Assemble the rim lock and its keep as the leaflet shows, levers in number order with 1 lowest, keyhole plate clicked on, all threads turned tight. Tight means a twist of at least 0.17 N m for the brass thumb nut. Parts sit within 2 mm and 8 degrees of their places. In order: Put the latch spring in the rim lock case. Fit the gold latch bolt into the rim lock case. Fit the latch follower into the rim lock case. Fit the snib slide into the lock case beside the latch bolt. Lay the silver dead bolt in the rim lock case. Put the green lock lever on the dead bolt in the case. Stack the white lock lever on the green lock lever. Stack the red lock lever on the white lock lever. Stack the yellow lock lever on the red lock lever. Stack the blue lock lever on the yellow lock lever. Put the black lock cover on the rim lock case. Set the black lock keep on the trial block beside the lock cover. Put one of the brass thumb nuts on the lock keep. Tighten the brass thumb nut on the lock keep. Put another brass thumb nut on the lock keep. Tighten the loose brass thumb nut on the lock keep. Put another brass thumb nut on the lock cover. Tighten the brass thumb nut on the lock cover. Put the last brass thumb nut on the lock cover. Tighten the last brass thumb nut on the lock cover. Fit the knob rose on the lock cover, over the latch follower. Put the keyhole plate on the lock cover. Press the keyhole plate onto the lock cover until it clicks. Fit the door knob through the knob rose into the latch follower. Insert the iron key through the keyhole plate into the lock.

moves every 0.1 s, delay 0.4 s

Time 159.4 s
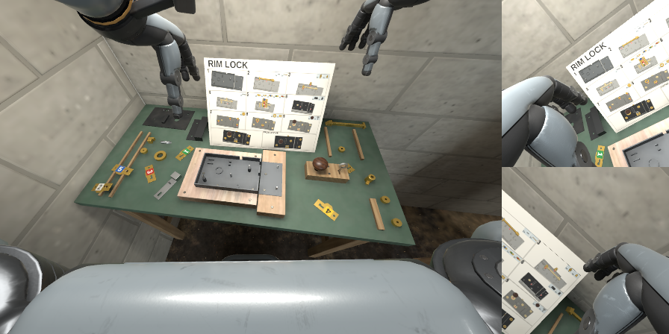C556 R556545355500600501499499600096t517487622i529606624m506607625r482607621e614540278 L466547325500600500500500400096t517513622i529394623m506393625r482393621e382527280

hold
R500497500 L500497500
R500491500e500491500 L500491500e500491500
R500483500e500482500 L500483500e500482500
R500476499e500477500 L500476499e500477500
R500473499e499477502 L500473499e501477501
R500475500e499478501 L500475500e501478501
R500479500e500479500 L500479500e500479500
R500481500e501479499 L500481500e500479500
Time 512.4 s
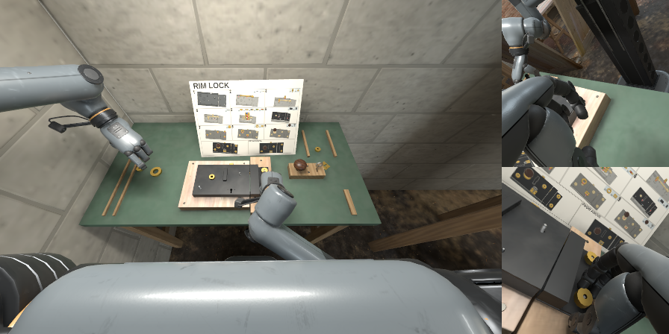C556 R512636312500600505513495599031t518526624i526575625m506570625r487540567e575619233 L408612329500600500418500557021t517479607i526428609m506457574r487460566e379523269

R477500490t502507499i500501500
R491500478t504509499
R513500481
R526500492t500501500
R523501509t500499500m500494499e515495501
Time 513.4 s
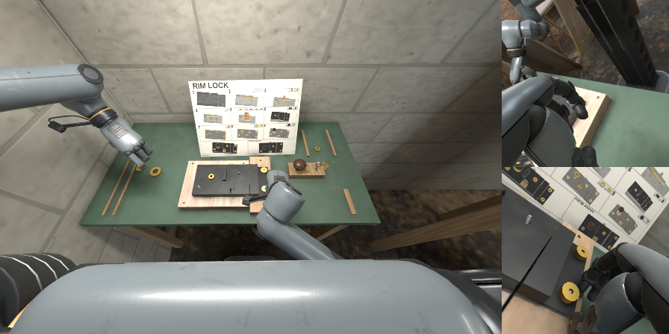C556 R515636316500600505513495599026t517526624i526569625m506568625r487540567e578617234 L408611330500600500418500557021t517479607i526428609m506457574r487460566e378523270

R513500481t502505499
R526500492t500501500e524491486
R523501508t500499500m500494498
R508500521i499491499m500498500
R487500519t500499500i500497499
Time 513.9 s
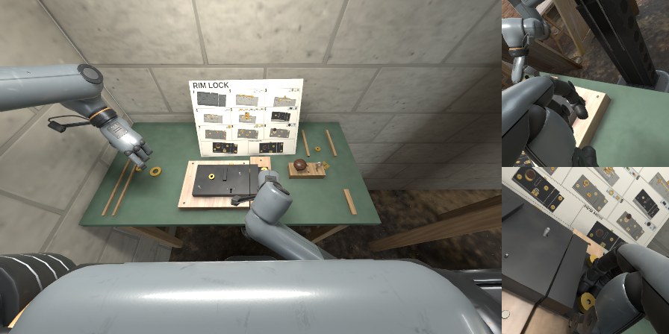C556 R509636313500600505513495599029t517526623i526570625m506573626r487540567e573619236 L408611329500600500418500557021t517479607i526428609m506457574r487460566e379523269

R474500507i500499500m500501500
R479500490t502507499i500501500
R493500479t503509499
R513500481e517494484
R525500492t500501500
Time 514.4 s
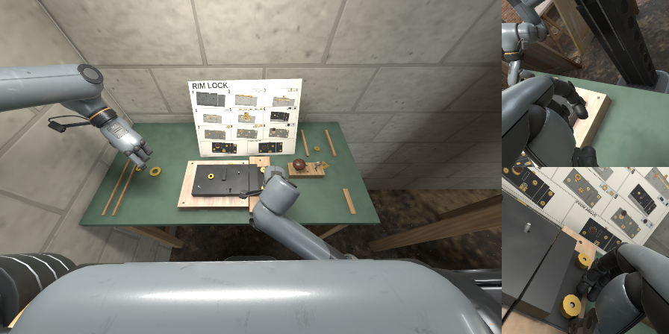C556 R511636319500600504513496599032t515518624i525567624m506567625r487540567e575618238 L408611330500600500418500557021t517479607i526428609m506457574r487460566e378523270

R522501509t500499500m500494499
R509500520i499491499m500498500
R488499518i500497499
R474500508i500499500m500501500
R478499491t502507500i500501500
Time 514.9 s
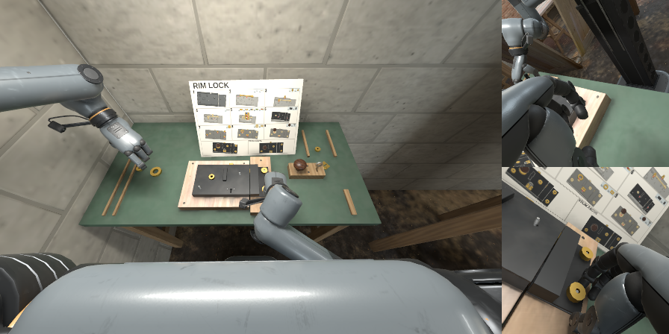C556 R514636313500600505513495599028t517527623i526572625m506569624r487540567e578617234 L408611329500600500418500557021t517479607i526428609m506457574r487460566e378523269

R492499478t503509500e503499490
R513500481
R523501491500498500500t500501500m500496499
R510501503499491499500t500499500m500494499
R492500510499484500500i499491499m500498500
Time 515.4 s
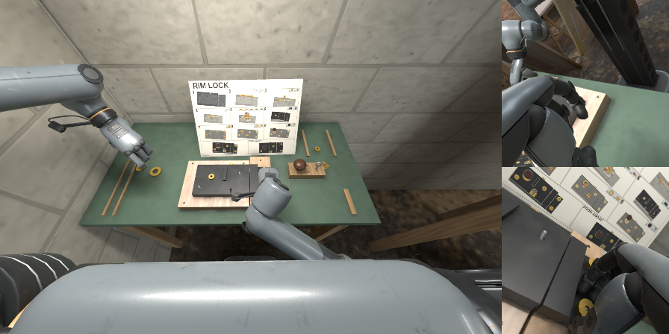C556 R508636317500600504513496599029t516522624i525567624m506568625r487540567e573619239 L408611329500600500418500557021t517479607i526428609m506457574r487460566e378523269

R490500509500480500500i499491499
R495500504501480500500i499493499
R500499500500488500500i500499500
Ri500502501
Ri500503501
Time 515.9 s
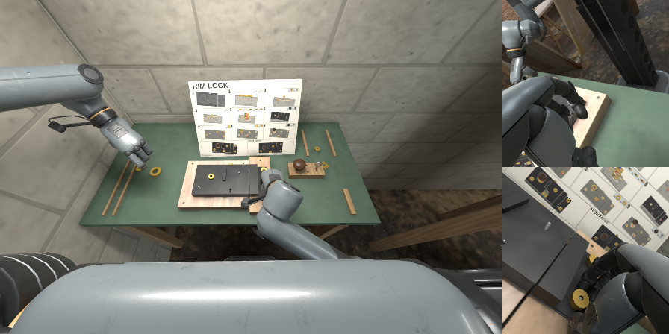C556 R510636315500600504496496600026t517526624i526569625m506568625r487540567e580617238 L408611330500600500418500557021t517479607i526428609m506457574r487460566e378523270

Ri500502500
Rt500504500i500495500m500496500
Rt500506500i499493500m500495500
R500500500t500506500m500495500
Rt500501500i500499499m500495500
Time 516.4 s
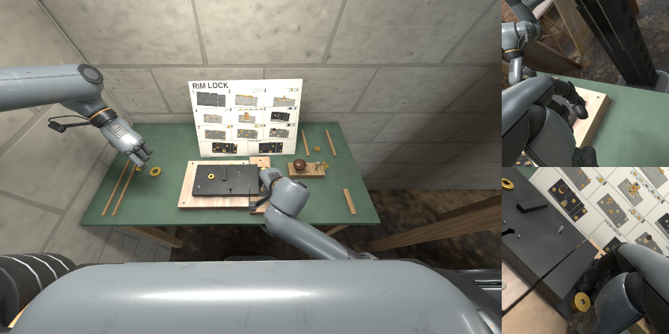C556 R510636316499600504481496598026t517525624i525568625m506568625r487540567e585614239 L408611330500600500418500557021t517479607i526428609m506457574r487460566e378523270

Rt500503500i500496499m500499500
Rt502520494i499486496m500492496r500500499
Rt504535485i498478493m500485492r500500497
Rt506544476i498474489m500480489
R500500500501502500500t506540480i498475490m500483491r500500497
R499500500501509500500t506535484i498477491m500485493r500500497
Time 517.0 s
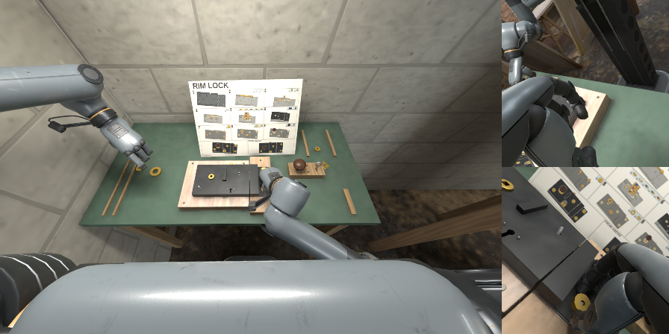C556 R510636316499600504481496598019t517528624i525565625m506562625r487540567e585614239 L408611330500600500418500557021t517479607i526428609m506457574r487460566e378523269

R499499501500515500500t507536483i498476490r500500497
R499499501500518500500t509539480i498474489m500483491r500500497e480509500
R500499501500519500500t509536483i498477491m500484492r500500497
R500499501500520500500t511540480i498476490m500482491
R500499500500520500500t513542478i498475490m500481490r500501498
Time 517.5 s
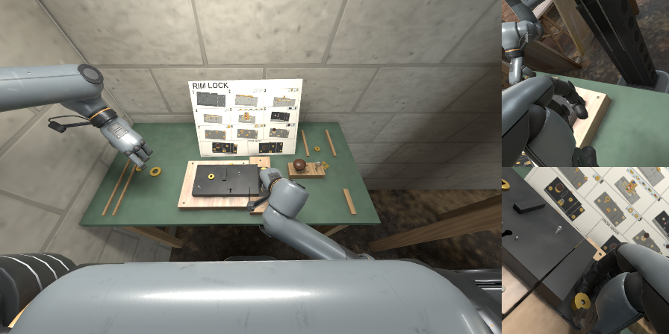C556 R510636316500600505487495599014t514532623i525564626m506560624r487540562e583615239 L408611330500600500418500557021t517479607i526428609m506457574r487460566e378523270

R500500500500497500500t515542478
R501500500500489500500t517542478r500501499
Rt517542477r500501499
hold
hold
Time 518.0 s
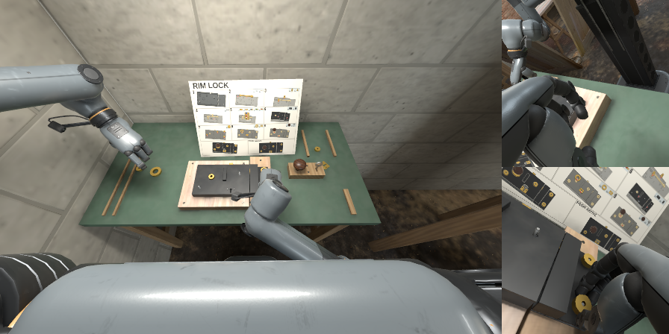C556 R510636316501600505523495597013t509532623i525562625m506561624r487541558e571620238 L408611329500600500418500557021t517479607i526428609m506457574r487460566e378523269

Rt514535484i498480491m500485492
R500500500t506514496i499492497m500494497
Rt499500500i500501500m500501500
Rt499500500i500501500
Rt500499500i500502500m500501500
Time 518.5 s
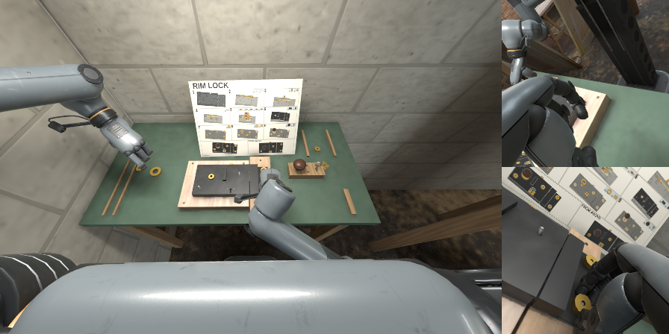C556 R510636316500600505512495599014t511531623i525562626m506561624r487542557e575619238 L408611330500600500418500557021t517479607i526428609m506457574r487460566e378523270

Ri500502500m500501500
Rt501496500i500505500m500505500r500500501
Rt504496500m500506500r500499505
Rt505498500i500502499m500503500r500499505
Rt504501500i500499499r500499505
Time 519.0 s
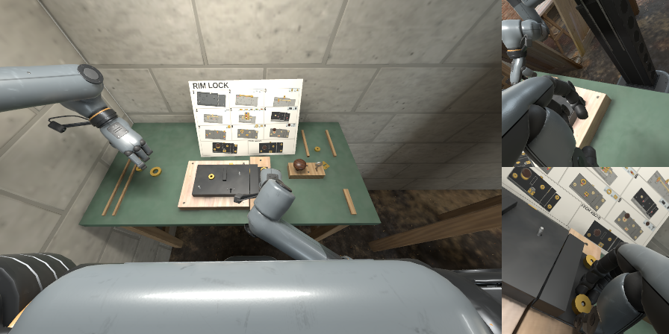C556 R510636316500600505513495599020t511528623i525565625m506563625r487542557e575619238 L408611330500600500418500557021t517479607i526428609m506457574r487460566e378523269

R500500500500499500500m500499500r500499505
R500499500500491500500t501501500r500499504
R500499500500484499500
R500499500500487499500r500500501
Rr500500501
